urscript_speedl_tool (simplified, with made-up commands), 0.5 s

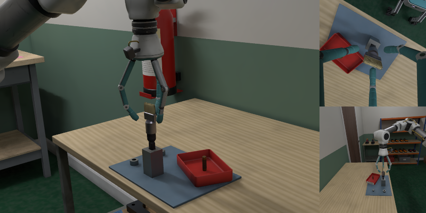R -42 308 972, 0 100 0, -57 0 82, 59, tips 0 -40 199, 30 17 200, -29 17 199. Base. Camera 476, -2 28 96, 100 5 0

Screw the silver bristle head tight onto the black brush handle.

speedl(in_tool([0.000, 0.000, -0.142, 0.00, 0.00, 0.00]), a=5)
rq_move(175)
set_thumb([0.000, 0.004, -0.001])
set_index([0.000, 0.000, 0.000])
set_middle([0.000, 0.000, 0.000])
set_base([0.000, 0.000, 0.000])
